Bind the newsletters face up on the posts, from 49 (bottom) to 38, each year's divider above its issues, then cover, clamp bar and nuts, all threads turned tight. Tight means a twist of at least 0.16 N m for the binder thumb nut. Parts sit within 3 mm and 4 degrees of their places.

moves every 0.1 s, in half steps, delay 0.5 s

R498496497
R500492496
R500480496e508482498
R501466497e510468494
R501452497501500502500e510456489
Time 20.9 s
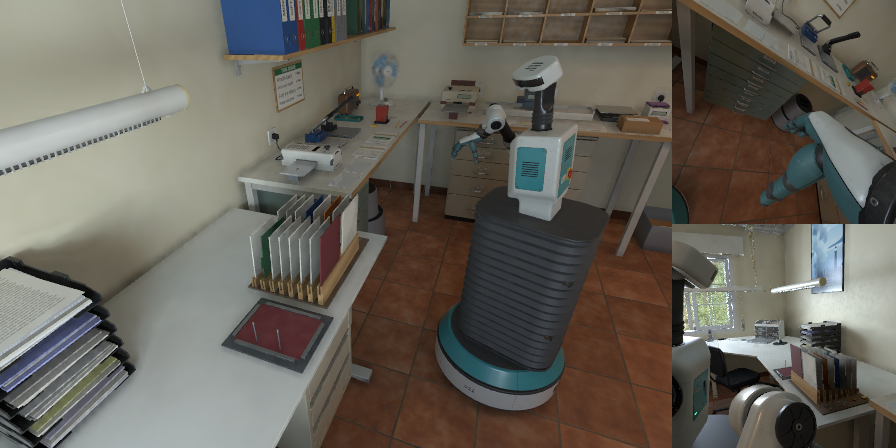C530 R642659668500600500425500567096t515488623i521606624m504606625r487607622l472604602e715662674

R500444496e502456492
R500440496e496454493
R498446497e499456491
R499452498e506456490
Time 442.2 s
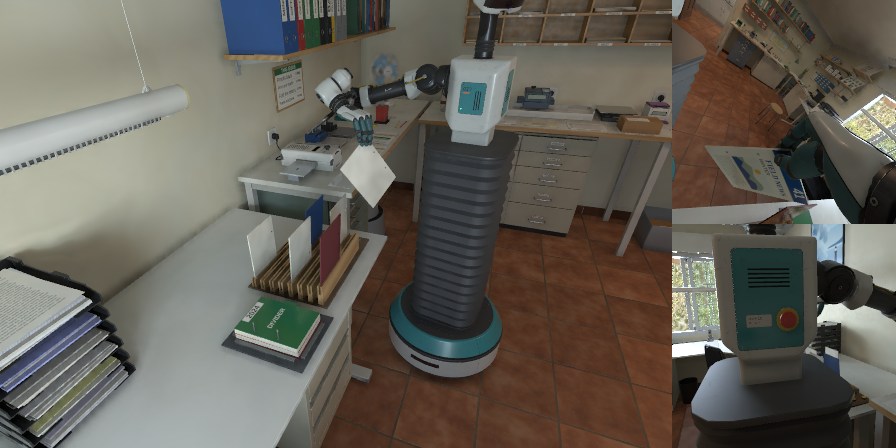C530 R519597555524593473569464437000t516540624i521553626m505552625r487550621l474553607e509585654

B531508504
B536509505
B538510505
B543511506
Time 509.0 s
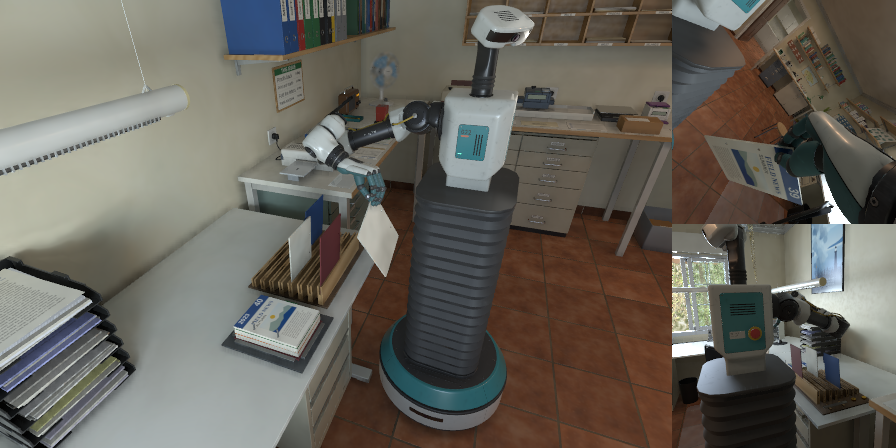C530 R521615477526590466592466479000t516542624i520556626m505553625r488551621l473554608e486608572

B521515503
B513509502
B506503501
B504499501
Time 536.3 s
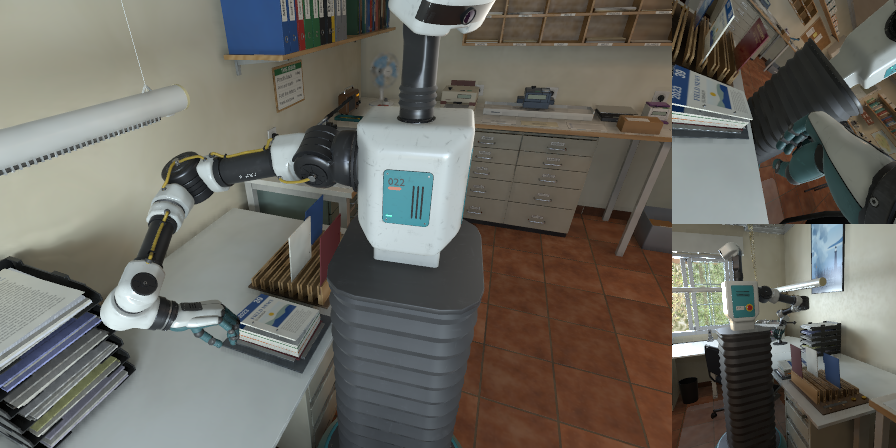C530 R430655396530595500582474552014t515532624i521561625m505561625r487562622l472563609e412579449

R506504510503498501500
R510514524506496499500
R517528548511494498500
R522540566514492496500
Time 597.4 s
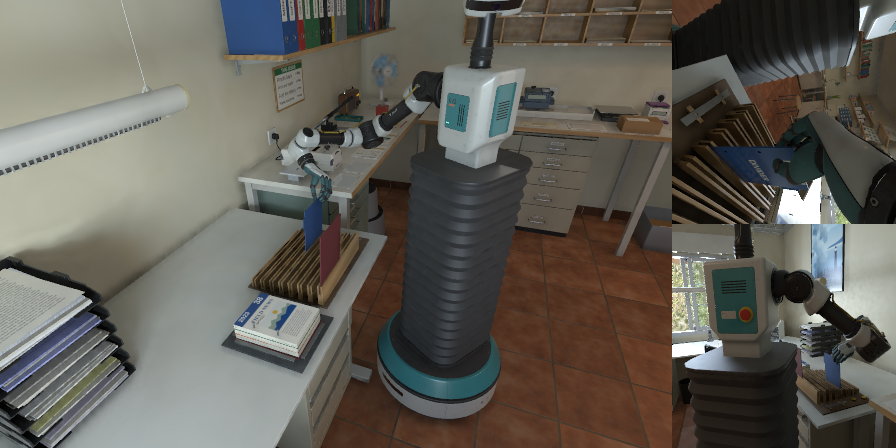C530 R475658570487582444596496472014t515532624i521561625m504562625r488562622l473563609e528615632

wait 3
Rt500504500i500495500m500495500r500494500l500496500
hold
Ri500495500m500495500r500494500l500496500
Rt500503500i500495500m500495500r500494499l500496500
Rt500503500i500495500m500495500r500495500l500496500
Rt500503500i500495500m500495500l500495500
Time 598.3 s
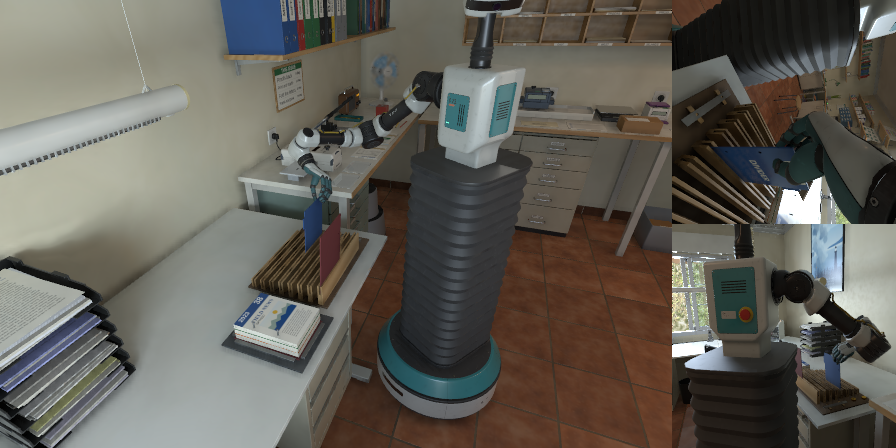C530 R475658570487582444596496472014t515532624i521561625m504561625r488562622l473563609e528615633

Rt500504499i500496499m500499500r500495500l500493500
Rt502518493i499490496m501497498
Rt504531485i498485492m501494496r501495498
Rt504534482i498482491m501492495r501494497
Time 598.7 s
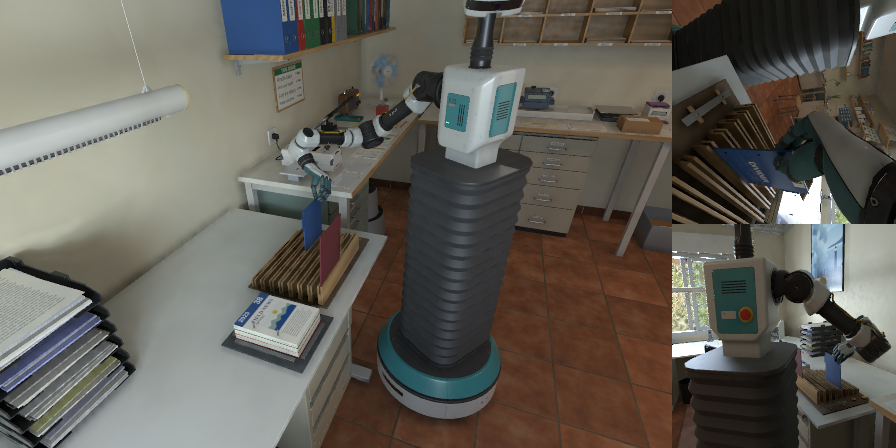C530 R475658570487582444596496472003t515537624i521554626m504555625r488553622l472558609e528615633

R502494499i499481490m500491495r501493497l500499500
R503488498r501493497l500499500
R502476499501500502500i499481491
R502460499502498503500m501492496r502493496
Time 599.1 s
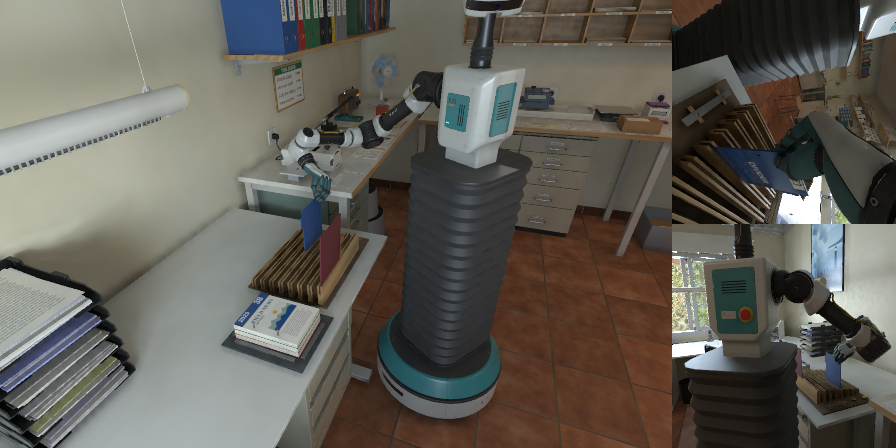C530 R475658570487582444596496472000t515539624i521552626m504552625r487550623l472551609e528615633

R500440500501496506500
R499424498501494506500
R497410499501494509500
R499402498501494509500i499479489r501496498
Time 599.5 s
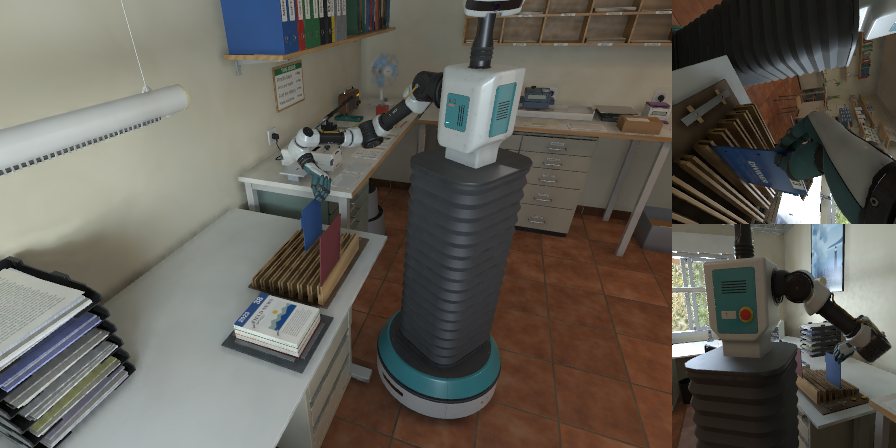C530 R475657570487582444596496472000t516540624i522551625m504551624r487550622l472549609e528615633

R503406501505496509500
R505420501510502506500
R506438503519512505500
R507456508525522504500
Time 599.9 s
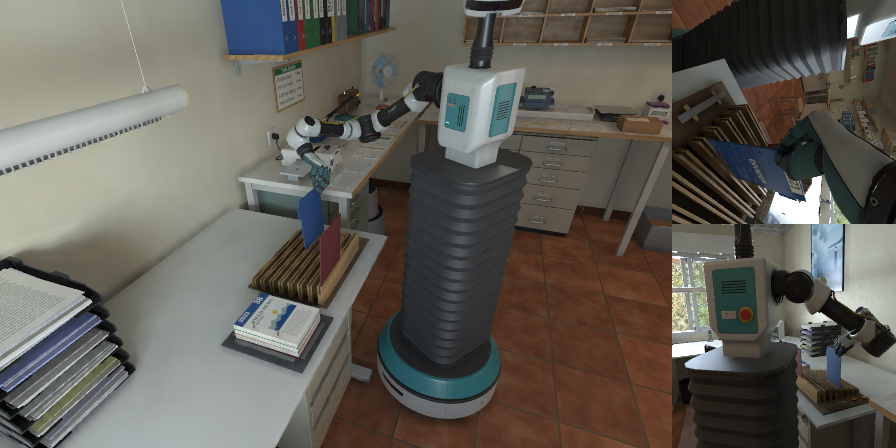C530 R474645570486582445597500475000t517540623i520553626m504551624r488548621l472549609e526610636

R508468509532532507500t501531484i499478489r500498499
R509476511535538507500
R509476511534542510500
R512476512532544511500
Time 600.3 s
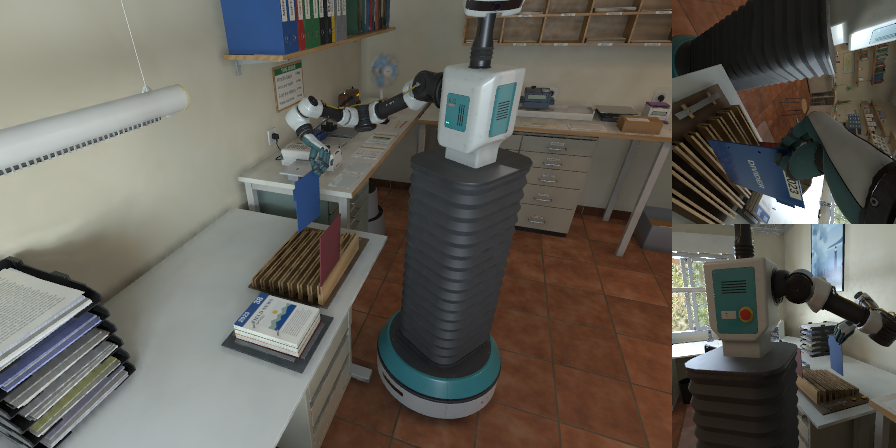C530 R474629571482584449597506476000t517541623i520553626m504551624r488548621l472549609e522600641

R513476513530542512500
R513478513526538513500
R510480513520530511500
R508484509514522508500
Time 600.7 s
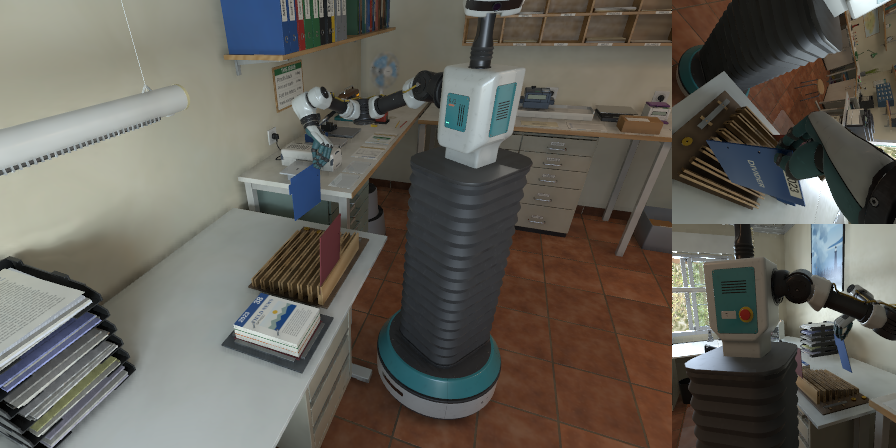C530 R475623574470592474589517458000t517541623i521553626m504551624r488548621l472549609e522594645

R505490504509514504500
hold
hold
hold
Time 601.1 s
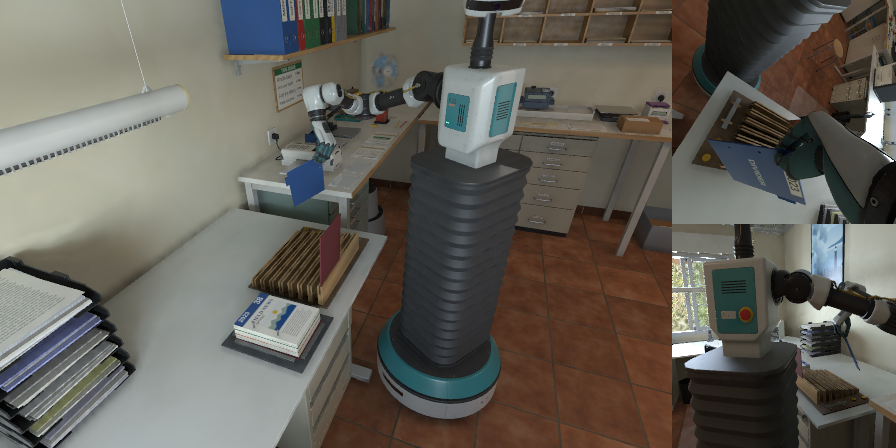C530 R477620578459591502573534440000t517541623i521553626m504551624r488548621l472549609e523590648

hold
Rt500531484r501497498
R500496496
hold
